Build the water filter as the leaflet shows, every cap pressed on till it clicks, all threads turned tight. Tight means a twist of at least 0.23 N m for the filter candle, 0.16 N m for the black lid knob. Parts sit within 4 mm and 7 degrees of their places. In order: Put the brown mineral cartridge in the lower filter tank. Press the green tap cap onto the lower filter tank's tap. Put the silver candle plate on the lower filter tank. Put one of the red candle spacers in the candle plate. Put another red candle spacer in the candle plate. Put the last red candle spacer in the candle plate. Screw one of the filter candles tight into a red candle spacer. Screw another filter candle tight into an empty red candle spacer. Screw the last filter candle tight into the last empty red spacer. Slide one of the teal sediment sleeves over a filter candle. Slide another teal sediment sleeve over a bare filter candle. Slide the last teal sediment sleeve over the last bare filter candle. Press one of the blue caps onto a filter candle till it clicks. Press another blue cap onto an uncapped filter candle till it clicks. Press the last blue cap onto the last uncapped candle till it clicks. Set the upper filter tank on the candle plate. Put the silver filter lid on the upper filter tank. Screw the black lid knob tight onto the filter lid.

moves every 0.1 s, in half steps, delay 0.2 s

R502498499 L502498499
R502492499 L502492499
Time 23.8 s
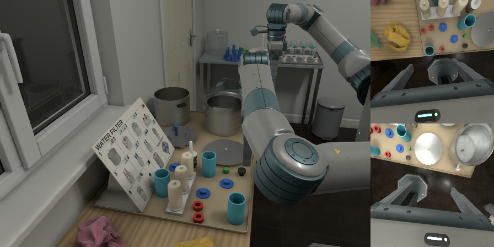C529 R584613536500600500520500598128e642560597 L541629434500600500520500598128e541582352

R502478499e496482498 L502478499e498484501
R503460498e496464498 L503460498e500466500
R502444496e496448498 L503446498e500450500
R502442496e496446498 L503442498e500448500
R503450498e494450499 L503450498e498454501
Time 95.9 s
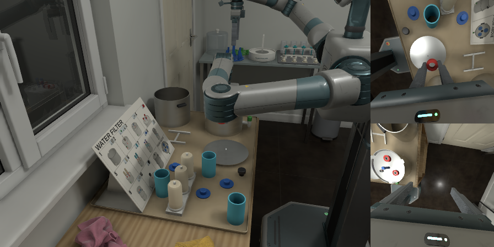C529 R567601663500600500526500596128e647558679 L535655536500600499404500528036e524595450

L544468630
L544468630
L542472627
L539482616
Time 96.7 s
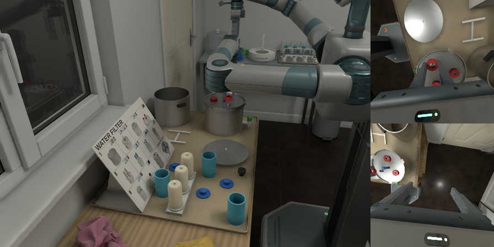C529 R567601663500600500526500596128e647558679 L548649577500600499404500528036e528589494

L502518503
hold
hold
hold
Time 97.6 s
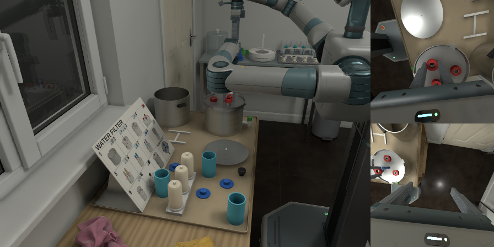C529 R567601663500600500526500596128e647558679 L549653580500600500404500528036e529592498

L502508499
L502510499
L502510499
L502510499
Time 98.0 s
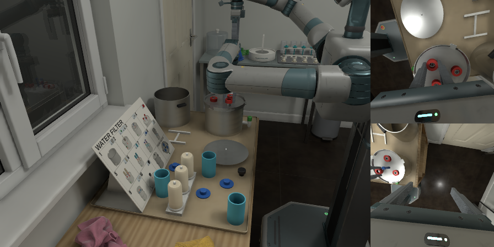C529 R567601663500600500526500596128e647558679 L549654580500600500404500528036e529592498

L503510498
L502510496
L502512496
L500512497
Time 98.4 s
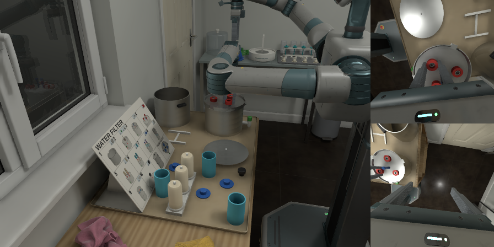C529 R567601663500600500526500596128e647558679 L549656581500600500404500528036e529594498

L502510499
L502508499
hold
hold
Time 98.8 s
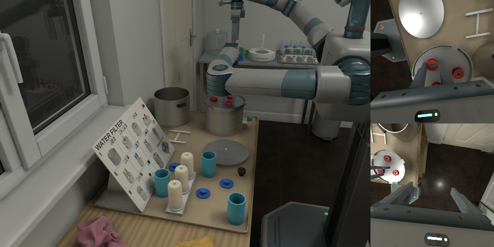C529 R567601663500600500526500596128e647558679 L549658580500600500404500528036e529595498

hold
L502500496500500500512
hold
hold
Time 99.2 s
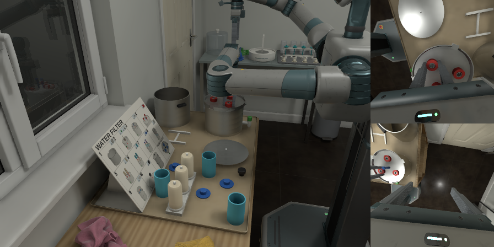C529 R567601663500600500526500596128e647558679 L549659581500600500404500528036e529595498

hold
L500488497
L500474497
L496458488
L487448473500498500500
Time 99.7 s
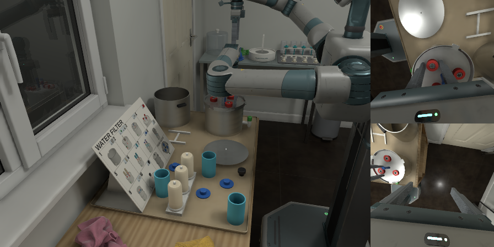C529 R567601663500600500526500596128e647558679 L549659580500600500404500528048e529595498

L470452445500490500500
L452464414500480500500
L437480387500468500518
L431494374500456500500
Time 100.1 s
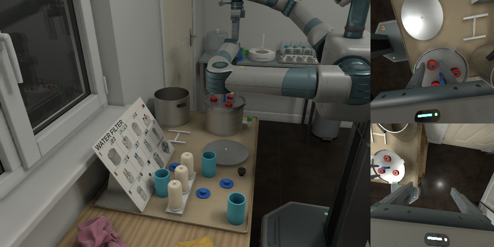C529 R567601663500600500526500596128e647558679 L547652577500600500404500526048e528591494

L429502371500446500500
L429506371500440500500
L427506372500438500500
L427506372500438500500e501500373
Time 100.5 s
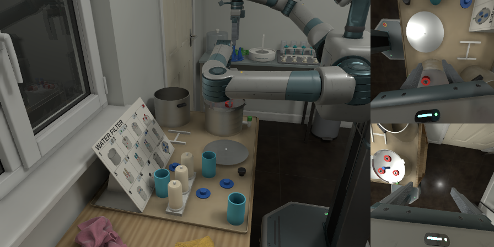C529 R567601663500600500526500596128e647558679 L536650558500600500400500504066e523591474

L427506372500438500500
L428506369500436500500
L428504369500436500500
L428506369500438500500
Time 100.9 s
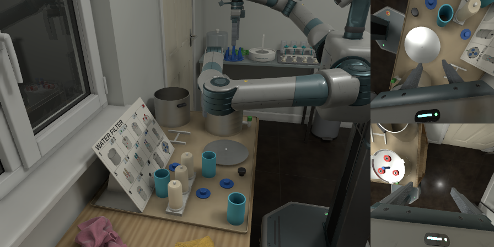C529 R567601663500600500526500596128e647558679 L524651537500600501405500469066e523591452

L426506370500438500500
L427506372498440501500
L428508373498446501500
L431512377498454501500
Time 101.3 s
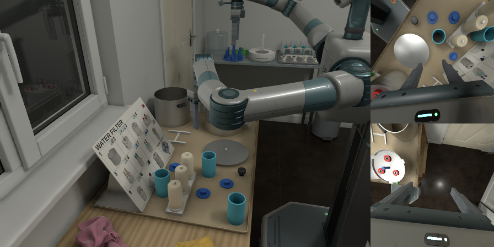C529 R567601663500600500526500596128e647558679 L511652516500600501422500437066e527592432

L440522392500468500500
L454534414500480500500
L471538442
L483536468
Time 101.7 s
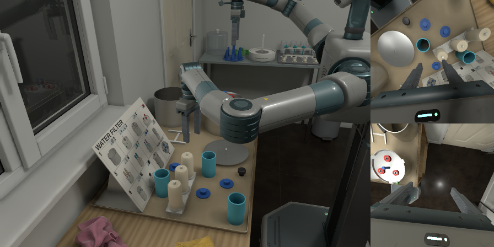C529 R567601663500600500526500596128e647558679 L500654496500600501443500418066e533593417

L493526485
hold
hold
hold
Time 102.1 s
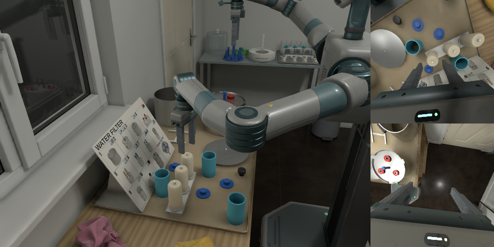C529 R567601663500600500526500596128e647558679 L496661488500600500446500416066e535596412

hold
L500510500
L500522500
L500540500e498512507
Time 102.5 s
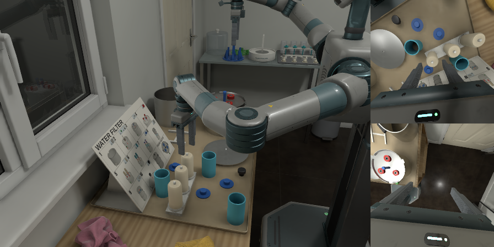C529 R567601663500600500526500596128e647558679 L496661488500600500446500416066e535597412

L500548497500498500500
L502552499
L502552499
L502544499
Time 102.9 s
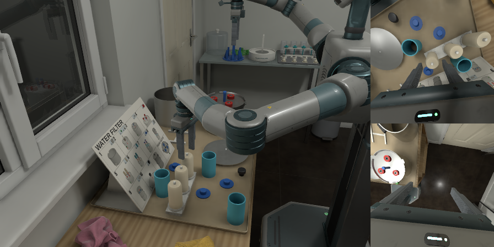C529 R567601663500600500526500596128e647558679 L495668488500600500447500415066e535598413

L502536499
L503524498
L502516499
hold
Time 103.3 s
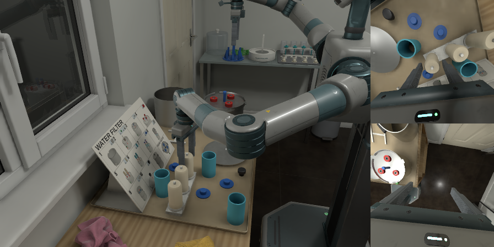C529 R567601663500600500526500596128e647558679 L495675488500600500447500415066e535602413

hold
hold
L502498499500500500475
hold
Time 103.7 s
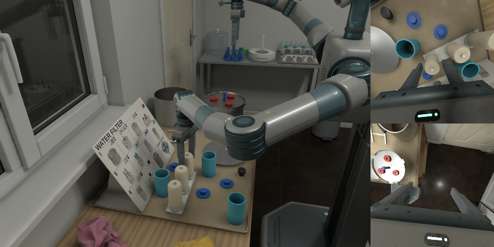C529 R567601663500600500526500596128e647558679 L495677489500600500447500415066e535603413

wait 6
L502498496
hold
hold
hold
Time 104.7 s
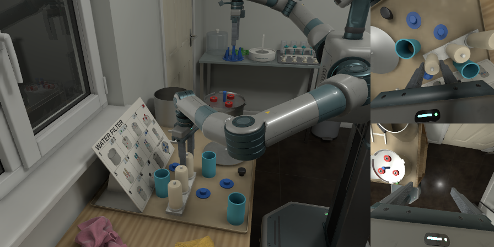C529 R567601663500600500526500596128e647558679 L495677489500600500447500415049e535603413

hold
L502484499
L502466499
L503434500
L505408504
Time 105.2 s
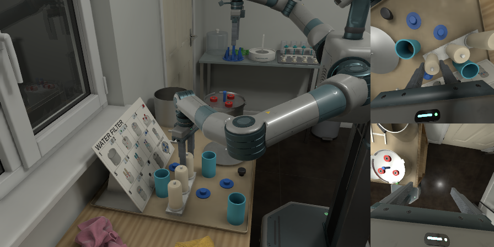C529 R567601663500600500526500596128e647558679 L495676488500600500447500415049e536603413

L514390522500498500500
L526390543500494500500
L539400571500486500500
L548412589500478500500
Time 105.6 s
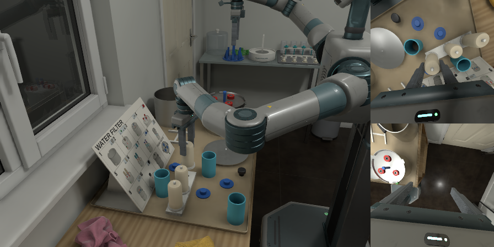C529 R567601663500600500526500596128e647558679 L496662490500600500447500415049e535598413

L556426603500466500500e464462581
L561438609500458500500e466464591
L563446613500450500500e468466597
L565452614502448499500e472470602
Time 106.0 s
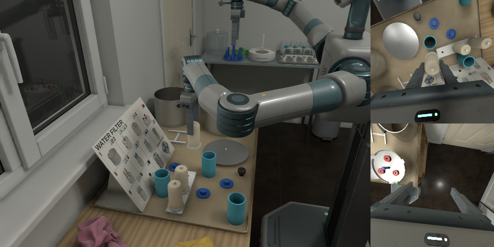C529 R567601663500600500526500596128e647558679 L504648505499600500460500408049e530591422

L564454617502446499500
L564456617502446499500
L564456617500444500500
L563456615500444500500
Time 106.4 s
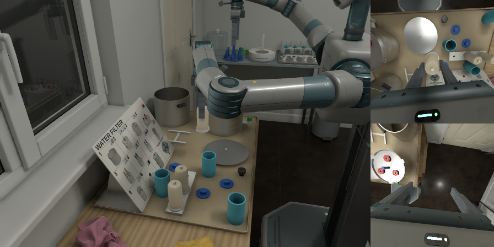C529 R567601663500600500526500596128e647559679 L514640524500600500489500401049e526585438

L565456614500444500500
L565454614503446500500
L566456616503446500500
L566456616503446500500
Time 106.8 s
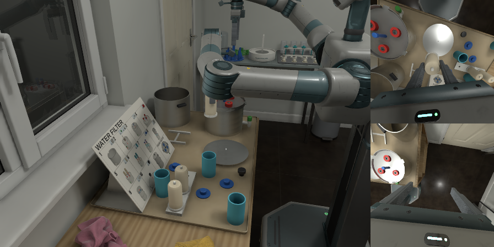C529 R567601663500600500526500596128e647559679 L524633544500600499521499402049e523579458

L563456615500444500500
L563456615500444500500
L563454615500444500500
L566456616501446502500
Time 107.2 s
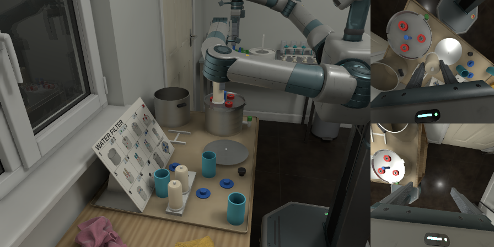C529 R567601663500600500526500596128e647559679 L535626564500600500550500413049e525573478

L566458616501452502500
L566466616503458500500e556448613
L563480613503468500500e561456612
L557496605503476500500
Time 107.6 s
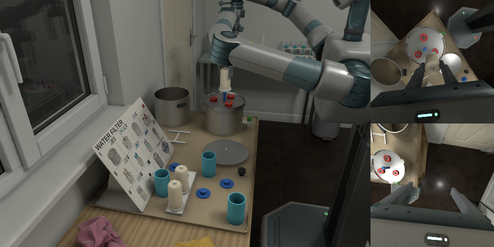C529 R567601663500600500526500596128e647559679 L545619584500600499573500432049e532566498

L546524580501486502500
L531546557
L517562529
L509566511
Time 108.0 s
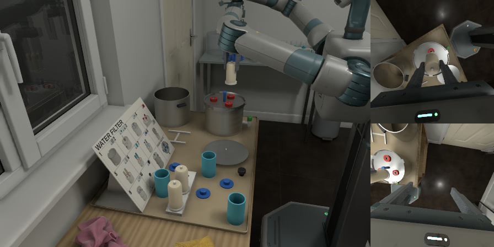C529 R567601663500600500526500596128e647558679 L554620601500600499582500443049e542560515

L504554499
L502538496
hold
hold
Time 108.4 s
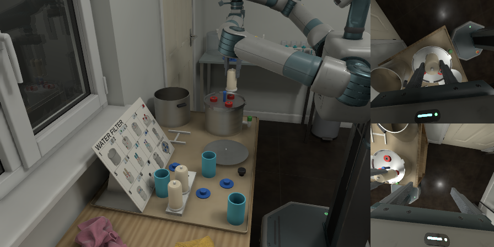C529 R567601663500600500526500596128e647558679 L555631603500600500582500443049e542566519

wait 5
L502496496
hold
hold
L501504494
L501512494
L501520494
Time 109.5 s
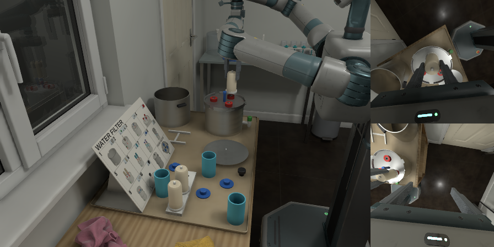C529 R567601663500600500526500596128e647558679 L555632603500600500582500443049e542567519

L502520496
L502516496
L502510496500508500500
L502504496500544500500
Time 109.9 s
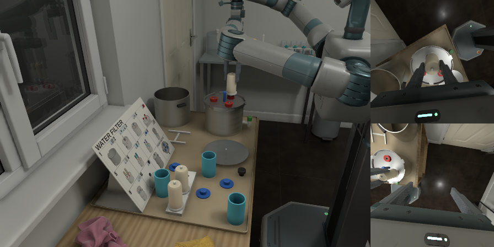C529 R567601663500600500526500596128e647558679 L555635603500600500582500443049e541569519

L502502496502588499500
L502500496502622499500
L502500496502638499500
L502500496502642499500
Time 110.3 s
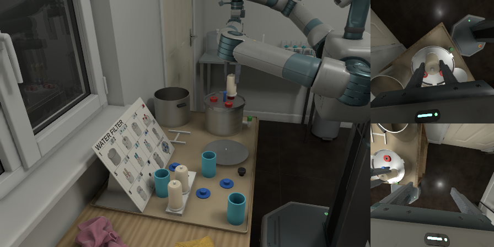C529 R567601663500600500526500596128e647558679 L555636603500600499569500428049e541570519

L504500495502644499500
L504500495500644500500
L502500493500644500500
L502500493499644498500
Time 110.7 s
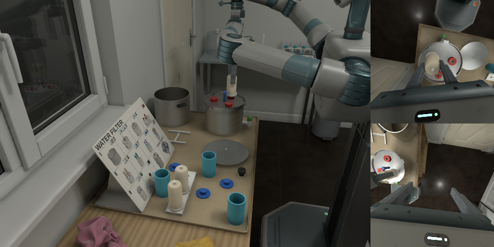C529 R567601663500600500526500596128e647558679 L555637603499600500498500400049e541573519

L502500493499642498500
L502500493499642498500
L501500492497644500500
L501500492498644501500
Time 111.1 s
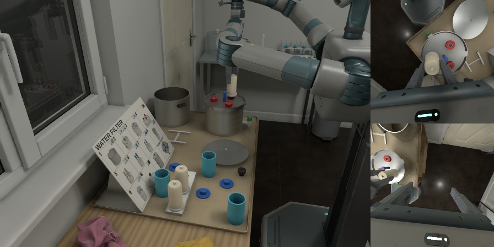C529 R567601663500600500526500596128e647558679 L555637603499600501426500433049e540575519

L501500492498644501500
L500500493498642501500
L500500493498644501500
L500500493498644501500
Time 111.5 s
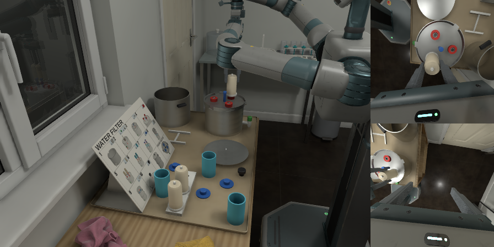C529 R567601663500600500526500596128e647558679 L555637603500600501400500508049e540576519

L500500493498644501500
L500500493500642503500
L500500493500642503500
L498500494500642503500
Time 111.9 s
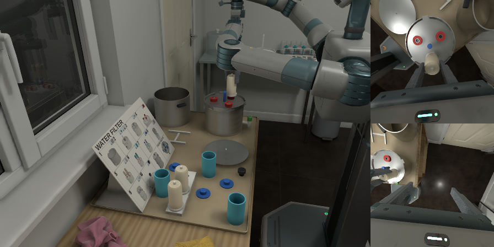C529 R567601663500600500526500596128e647558679 L556637603501600501438500578049e540578519

L498500494500644503500
L498500494500644503500
L498500494501644504500
L499500496502644503500
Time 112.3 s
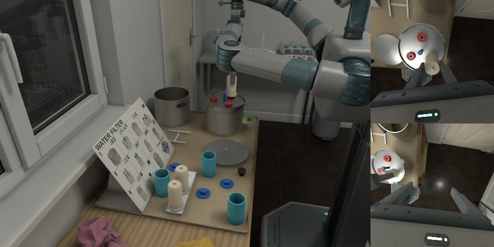C529 R567601663500600500526500596128e647558679 L555637603501600500514500599049e540579519

L499500496502644503500
L499500496501644502500
L499500496501636502500
L499500496501596502500
